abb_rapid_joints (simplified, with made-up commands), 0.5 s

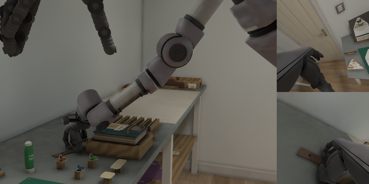R joints 27 8 25 -41 -42 92, 523 -448 -2, 0 -1 -100, 41 -91 1, 10, tips 15 27 108, 22 62 110, 5 44 67, -12 41 60, -27 39 54. L joints 26 16 116 -164 104 -172, 527 210 393, 0 -1 -100, -100 0 0, 96, tips 15 12 123, 26 -105 124, 5 -106 125, -16 -106 122, -40 -102 103. Torso joints 714. Base. Camera 515 620 407, -20 -96 -18, -98 20 1
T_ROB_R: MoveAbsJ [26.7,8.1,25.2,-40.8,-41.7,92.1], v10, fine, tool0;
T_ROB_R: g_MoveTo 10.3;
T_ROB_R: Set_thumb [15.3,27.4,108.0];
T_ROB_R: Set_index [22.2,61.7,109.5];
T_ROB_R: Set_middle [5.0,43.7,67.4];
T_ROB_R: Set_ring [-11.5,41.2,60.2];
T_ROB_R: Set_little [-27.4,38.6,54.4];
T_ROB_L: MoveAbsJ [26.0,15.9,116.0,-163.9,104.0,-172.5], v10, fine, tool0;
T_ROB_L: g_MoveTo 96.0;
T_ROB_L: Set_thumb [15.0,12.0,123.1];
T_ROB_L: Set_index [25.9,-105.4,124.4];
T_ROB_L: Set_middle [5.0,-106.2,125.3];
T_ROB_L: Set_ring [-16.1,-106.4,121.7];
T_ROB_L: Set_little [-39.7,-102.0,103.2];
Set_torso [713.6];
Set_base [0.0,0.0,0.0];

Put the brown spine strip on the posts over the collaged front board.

T_ROB_R: MoveAbsJ [22.6,8.3,37.7,-35.1,-48.4,84.8], v100, fine, tool0;
T_ROB_R: g_MoveTo 0.0;
T_ROB_R: Set_thumb [16.0,34.3,106.3];
T_ROB_R: Set_index [21.2,54.3,106.7];
T_ROB_R: Set_middle [5.0,44.7,65.3];
T_ROB_R: Set_ring [-11.5,42.2,58.2];
T_ROB_R: Set_little [-27.4,39.6,52.4];
Set_base [-0.1,-0.2,0.0];
